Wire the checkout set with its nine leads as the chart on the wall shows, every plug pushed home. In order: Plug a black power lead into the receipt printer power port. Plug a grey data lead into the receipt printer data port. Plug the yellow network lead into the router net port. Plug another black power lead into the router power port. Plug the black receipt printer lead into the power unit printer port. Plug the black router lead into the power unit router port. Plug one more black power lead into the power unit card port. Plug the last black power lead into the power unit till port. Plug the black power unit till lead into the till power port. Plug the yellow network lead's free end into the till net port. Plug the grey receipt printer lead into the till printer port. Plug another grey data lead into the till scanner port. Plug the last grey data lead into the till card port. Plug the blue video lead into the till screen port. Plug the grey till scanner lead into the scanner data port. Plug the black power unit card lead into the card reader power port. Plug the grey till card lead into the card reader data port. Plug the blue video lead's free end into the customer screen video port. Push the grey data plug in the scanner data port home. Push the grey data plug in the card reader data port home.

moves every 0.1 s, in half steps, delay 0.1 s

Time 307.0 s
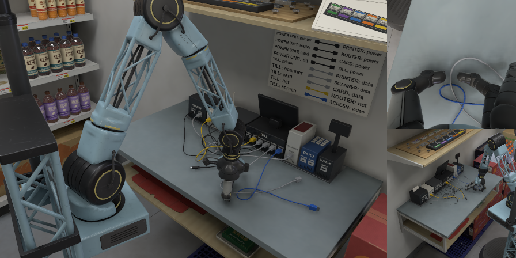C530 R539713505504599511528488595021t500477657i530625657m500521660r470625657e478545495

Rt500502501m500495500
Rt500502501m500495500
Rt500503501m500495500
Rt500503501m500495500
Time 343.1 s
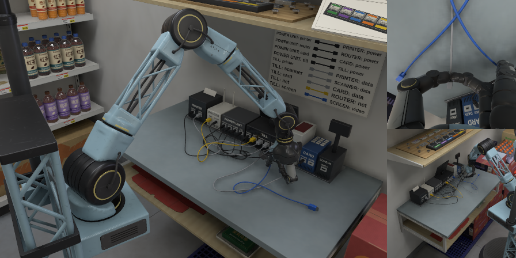C530 R596704517517598503483500599000t500486657i530608670m500508659r470604673e495562509

Rt500509495i500499501m500484491r500498501
Rt500510494m500483489
R500496498
R502484500505498503500t500511494r500497501
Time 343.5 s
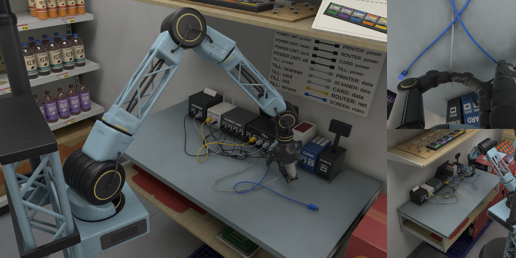C530 R596704517517598503483500598000t500486657i530608671m500508660r470603673e495562509

R506472501509498507500
R512476500518496511500r500496502e525494464
R517490503527494518500r500495502e549504450
R519498505534492521500e564514435
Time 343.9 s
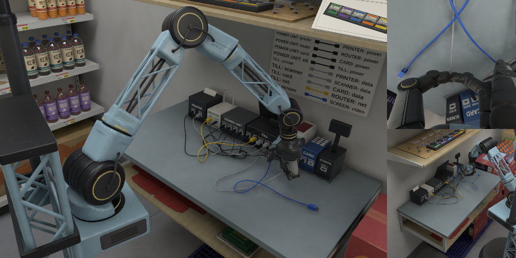C530 R597699517513599510481493598000t500486657i530606672m500508660r470601674e497560505

R521498505536492523500r500496502
R519496505539492526500
R521494507543492528500
R525494506545492529500
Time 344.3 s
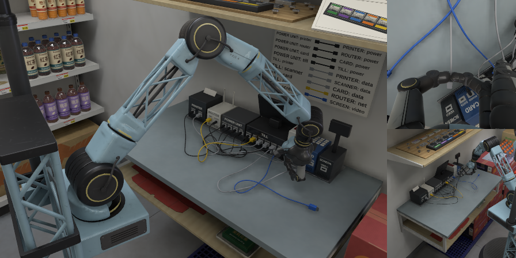C530 R601698520493593537479463590000t500486657i530605672m500508660r470596676e515567488

R528490508546492531500
R526490510546492533500e589578437
R524488508548492533500e586586440
R522488509548492533500e579594439
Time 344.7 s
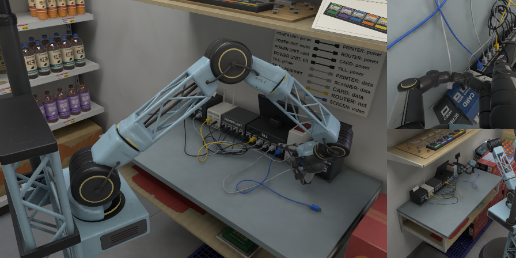C530 R606696522472573562486433573000t500486657i530604673m500508660r470595676e532582476

R522488509546492533500e575604439
R524490512546494533500e570612446
R529500518541494530500
R530512524532496525500
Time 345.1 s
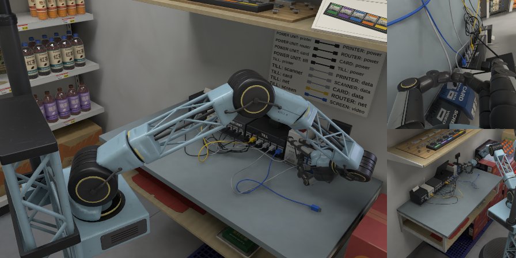C530 R610693525454544577500413549000t500486657i530599676m500508660r470595676e547604466

R526518524521498517500
R519518517511500508500
R509512509
R503506504504502501500
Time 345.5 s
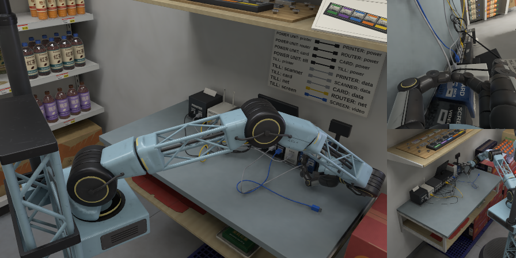C530 R615696529449530580508408539000t500486657i530602674m500508660r470595676e551617464

hold
hold
hold
hold
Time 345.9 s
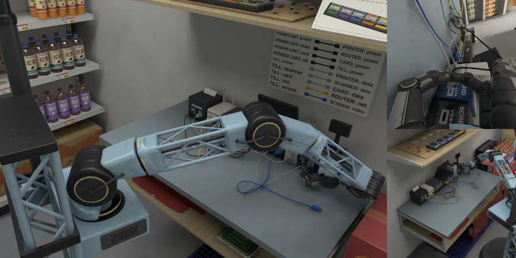C530 R616697530449529581508408538000t500486657i530603673m500508660r470595676e552618464

hold
R504502501500498500500
R507504503502496498500
R509504505501496494500
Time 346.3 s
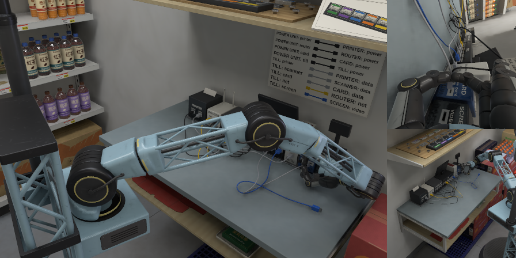C530 R616697530449529581508408538000t500486657i530603673m500508660r470595676e552619464

R511502506501496494500
R511504508501496494500
R509506509501498496500
R505504507
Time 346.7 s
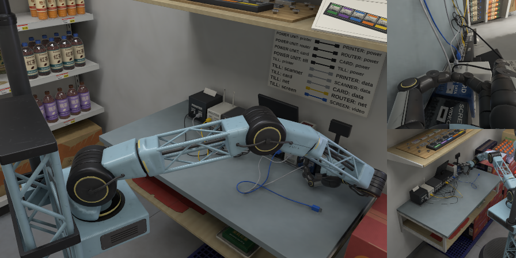C530 R618698531448531580502407538000t500486657i530604673m500508660r470595676e553623465

R503500508
R503502506
R501500506
R501500504
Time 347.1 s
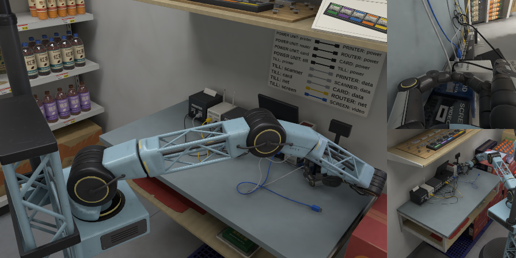C530 R619699533448531580501407537000t500486657i530604673m500508660r470595676e553624466

R503502504
hold
R503502504
hold
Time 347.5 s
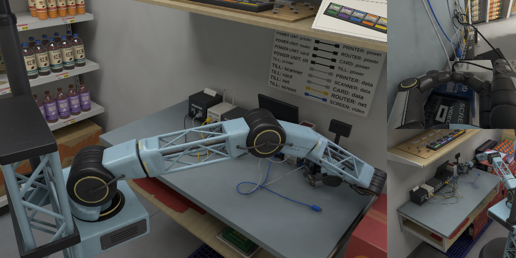C530 R619699533448531580501407537000t500486657i530604673m500508660r470595676e553624466

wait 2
R500502502
R498502500
R495500497
R493498493
R490498489
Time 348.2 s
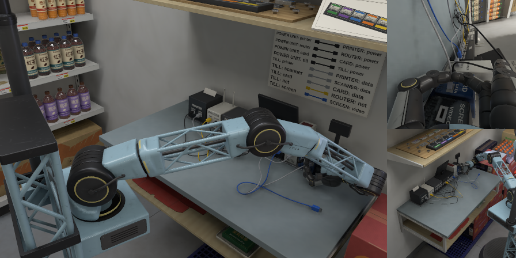C530 R619699532448532580501407537000t500486657i530605672m500508660r470595676e553623466

R490496489
R491498491
R495498495500498500500
hold
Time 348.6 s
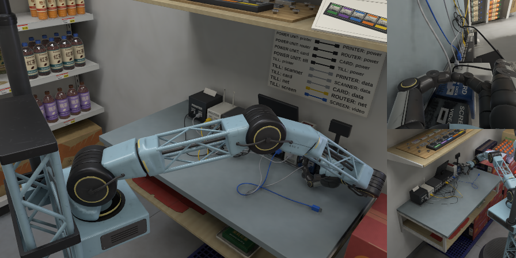C530 R617699531448531580501407537000t500486657i530605672m500508660r470595676e552621465

hold
hold
Ri500504497m500482489r500499500
hold
hold
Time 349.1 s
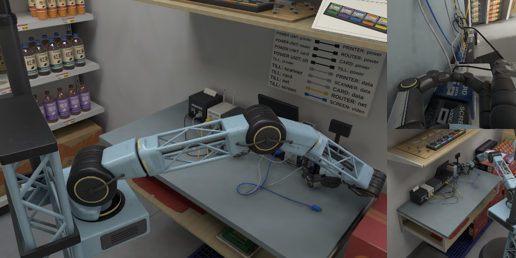C530 R617698530448531579501407537000t500486657i530605672m500508660r470594677e553621465

hold
Ri500504497
hold
hold
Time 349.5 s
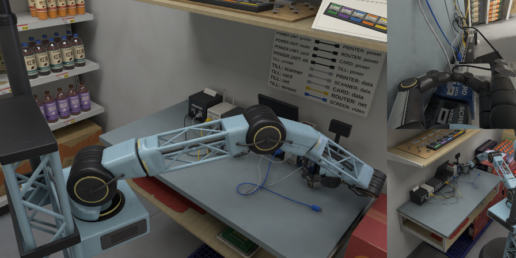C530 R617698530448531579501407537000t500486657i530602674m500508660r470594677e553621465

Ri500505497
hold
hold
hold
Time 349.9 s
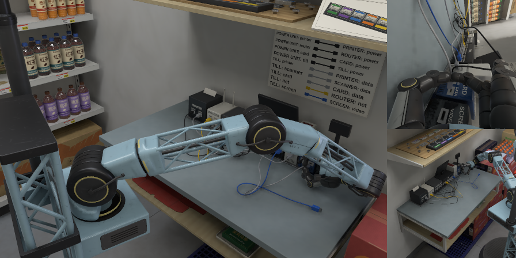C530 R617698530448531579501407537000t500486657i530603673m500508660r470594677e553621465

hold
R502498502500502498500
R507498503
R509498505500502498500
R511500506
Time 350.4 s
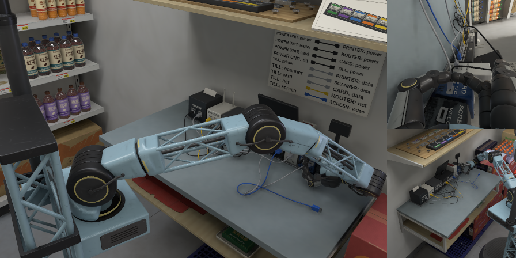C530 R618698531449532580500407537000t500486657i530604673m500508660r470594677e552620465

R507498507500500498500
R503500508
R501502506
R501502504
